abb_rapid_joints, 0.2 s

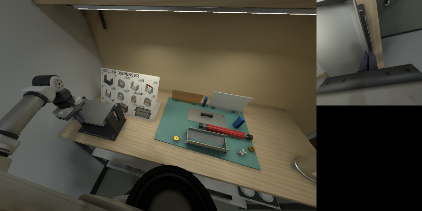R joints -112 99 86 93 81 94 108, 470 488 155, 1 0 -100, -100 -1 -1, 3. Torso joints 672. Base. Head 14 46. Camera 248 19 605, 67 17 -72, 24 -97 0
MoveAbsJ [-112.1,98.5,85.6,93.2,81.0,93.6,107.9], vmax, fine, tool0;
g_MoveTo 2.5;
Set_torso [672.2];
Set_base [0.0,0.0,0.0];
Set_head [13.9,46.1];

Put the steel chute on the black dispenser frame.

MoveAbsJ [-112.5,95.7,88.2,94.4,83.7,90.7,107.6], vmax, fine, tool0;
g_MoveTo 0.1;
Set_base [-0.2,0.0,0.0];
